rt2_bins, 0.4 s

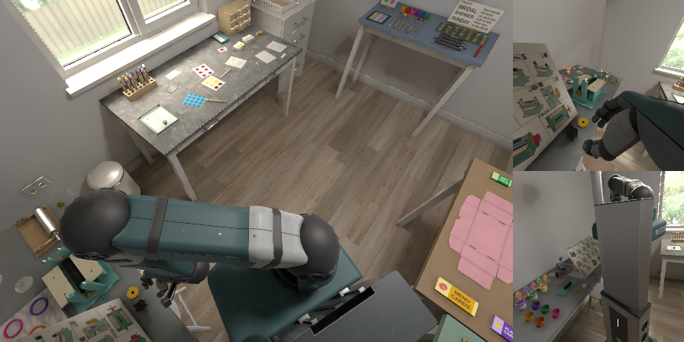R 230 391 1012, -23 47 -85, 89 46 1, 33, tips 15 23 124, 23 71 125, 6 71 125. Base. Head -28 58. Camera 0 141 1865, 47 -25 -85, -47 -88 0

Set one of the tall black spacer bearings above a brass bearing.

0 142 170 128 128 128 132 166 128 128 128 128 128 128 128 128 128 128 128 128 128 128
